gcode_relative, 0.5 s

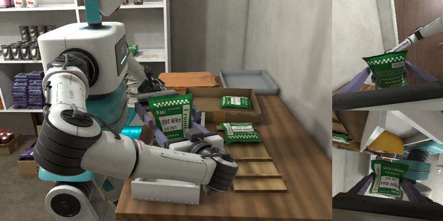R 308 -199 188, -35 93 -9, -94 -35 1, 97. L 308 -198 218, 35 -94 0, -94 -35 0, 128. Base. Camera 307 -918 560, -2 91 -40, 100 1 -3

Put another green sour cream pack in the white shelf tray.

T1 G91 G1 X5.9 Y-15.9 Z1.1 A-1.0 B-1.7 C0.0 S94.8
T2 G91 G1 X-7.0 Y21.6 Z-0.1
